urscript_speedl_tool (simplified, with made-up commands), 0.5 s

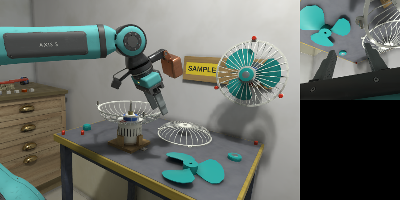R 36 150 623, 44 87 22, -43 -1 90, 58. Camera 1185, 1 20 98, 100 -6 0

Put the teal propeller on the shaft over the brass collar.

speedl(in_tool([0.014, -0.112, 0.185, 0.28, -0.17, 0.43]), a=5)
rq_move(122)
